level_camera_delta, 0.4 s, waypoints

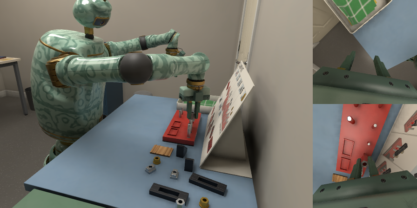R 154 353 801, 0 100 1, 97 0 25, 19. L 88 286 1219, 0 100 -1, -91 0 -41, 55. Base. Camera 430, 1 36 93, 100 -2 0

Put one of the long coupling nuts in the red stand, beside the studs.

R500508500500500500481 L500500500 B500500500
